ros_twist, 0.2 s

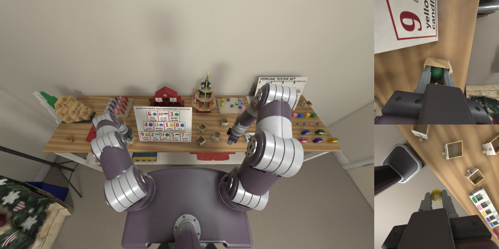R 371 -287 192, 0 0 -100, 88 -48 0, 28. L 464 458 37, -1 -1 -100, -97 24 1, 29. Base. Head 0 57. Camera 13 1 942, 54 0 -84, 0 -100 0

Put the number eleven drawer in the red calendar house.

right_twist: {linear: {x: 0.000, y: 0.000, z: 0.000}, angular: {x: 0.00, y: 0.00, z: 0.00}}
right_gripper: {position: 0.000}
left_twist: {linear: {x: -0.002, y: -0.002, z: -0.002}, angular: {x: 0.00, y: 0.00, z: 0.00}}
left_gripper: {position: 0.044}
cmd_vel: {linear: {x: 0.000, y: 0.000}, angular: {z: 0.00}}
head: {pan: 0.00, tilt: 0.00}
